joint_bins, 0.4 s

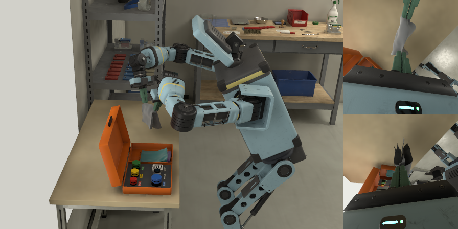R joints 129 22 -95 74 -54 81 -74, 551 -41 168, -21 42 -88, -84 -54 -5, 1. L joints 121 35 -79 116 -97 76 25, 487 47 168, 30 -36 -88, -84 -54 -7, 2. Torso joints 393. Base. Camera 379 2057 1052, 1 -91 -41, -100 -3 3

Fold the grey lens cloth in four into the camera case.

136 125 129 141 123 106 167 0 128 149 139 121 151 130 70 0 128 128 128 128
